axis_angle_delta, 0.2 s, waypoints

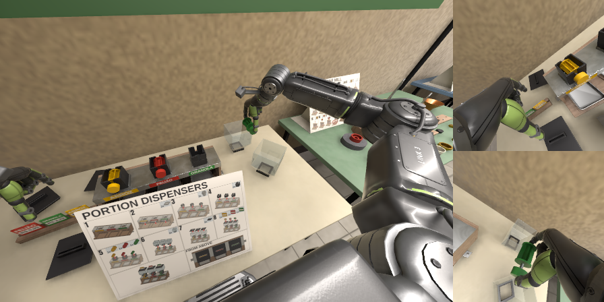R 555 -317 250, -8 1 -100, 99 -6 -8, 54, tips 15 0 124, 15 93 125, 6 45 63, -10 42 56, -22 42 51. L 470 365 237, -3 0 -100, -100 0 3, 65, tips 15 8 124, 15 -101 125, 6 -44 74, -10 -40 66, -21 -39 60. Base. Head -21 45. Camera 98 -30 615, 66 -26 -71, -37 -93 0

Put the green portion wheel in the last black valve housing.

right position: -0.7 5.5 0.1; rotation: -0.04 0.07 1.00 1.1; gripper: 3.9; thumb: 0.0 1.3 0.1; index: 0.0 -1.3 0.1; middle: 0.0 0.0 0.0; ring: 0.0 0.0 0.0; little: 0.0 0.0 0.0
left position: -1.8 5.2 -0.5; rotation: 0.46 0.54 0.71 0.1; gripper: 6.6; middle: 0.0 0.0 0.0; ring: 0.0 0.0 0.0; little: 0.0 0.0 0.0
base: 0.0 0.0 0.0
